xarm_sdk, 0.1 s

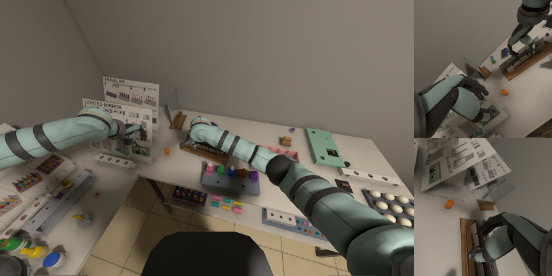R 537 72 152, 0 0 -100, 92 38 0, 40, tips 12 13 105, 20 66 105, 6 65 105. L 461 270 252, 0 -1 -100, -98 17 0, 29, tips 13 -18 105, 20 -60 106, 5 -60 105. Base. Head 0 45. Camera 97 1 672, 68 0 -74, 0 -100 0
right.set_servo_cartesian([536.7, 71.6, 151.9, -179.8, 0.1, 112.6])
right.set_gripper_position(424)
right.move_thumb(12.4, 12.6, 104.8)
right.move_index(20.2, 65.6, 105.4)
right.move_middle(5.6, 65.3, 105.1)
left.set_servo_cartesian([461.0, 269.8, 251.5, -179.9, -0.3, -100.1])
left.set_gripper_position(311)
left.move_thumb(12.8, -18.1, 104.9)
left.move_index(19.9, -60.3, 105.7)
left.move_middle(4.8, -60.0, 104.8)
base.move(0.0, 0.0, 0.0)
head.move(0.1, 45.0)

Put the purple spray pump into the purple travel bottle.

right.set_servo_cartesian([535.9, 71.8, 152.3, -179.9, 0.2, 112.7])
right.set_gripper_position(425)
right.move_thumb(12.4, 13.6, 104.5)
right.move_index(20.1, 65.6, 105.4)
right.move_middle(5.9, 65.2, 105.5)
left.set_servo_cartesian([460.1, 270.0, 251.9, -179.8, -0.3, -100.1])
left.move_thumb(12.6, -18.4, 104.5)
left.move_middle(4.8, -59.7, 104.7)
base.move(14.0, 23.1, 7.2)
